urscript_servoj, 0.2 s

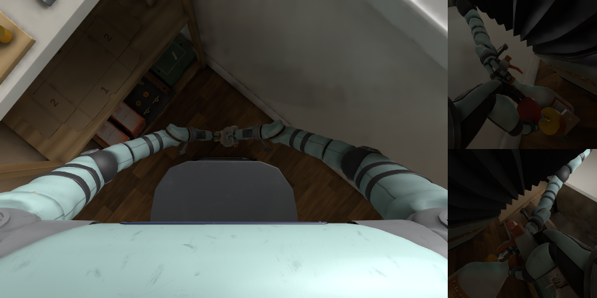R joints 39 31 -67 64 -46 33 33, 337 -44 266, 6 40 -92, -5 92 39, 26, tips 12 17 104, 18 54 105, 3 57 105. L joints 38 26 -66 55 -46 28 33, 337 57 224, 9 -27 -96, -1 96 -28, 44, tips 12 -10 104, 18 -66 105, 4 -67 105. Torso joints 24. Base. Head 0 62. Camera 283 0 1036, -1 0 -100, 0 -100 0
servoj([0.6730, 0.5326, -1.1687, 1.1109, -0.8031, 0.5833, 0.5719]) # right
rq_move(174) # right
set_thumb([0.012, 0.017, 0.104]) # right
set_index([0.018, 0.054, 0.105]) # right
set_middle([0.003, 0.057, 0.105]) # right
servoj([0.6572, 0.4484, -1.1504, 0.9587, -0.8006, 0.4911, 0.5701]) # left
rq_move(116) # left
set_thumb([0.012, -0.010, 0.104]) # left
set_index([0.018, -0.066, 0.105]) # left
set_middle([0.004, -0.067, 0.105]) # left
set_torso([0.024])
set_base([0.000, 0.000, 0.0000])
set_head([-0.0001, 1.0821])

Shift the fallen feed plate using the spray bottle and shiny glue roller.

servoj([0.6646, 0.5348, -1.1571, 1.1153, -0.8001, 0.6003, 0.5514]) # right
rq_move(223) # right
set_thumb([0.016, 0.052, 0.090]) # right
set_index([0.017, 0.038, 0.098]) # right
set_middle([0.004, 0.044, 0.098]) # right
servoj([0.6522, 0.4487, -1.1417, 0.9589, -0.7989, 0.5061, 0.5545]) # left
rq_move(164) # left
set_thumb([0.016, -0.048, 0.092]) # left
set_index([0.016, -0.044, 0.100]) # left
set_middle([0.005, -0.052, 0.101]) # left
set_base([-0.001, 0.002, 0.0176])
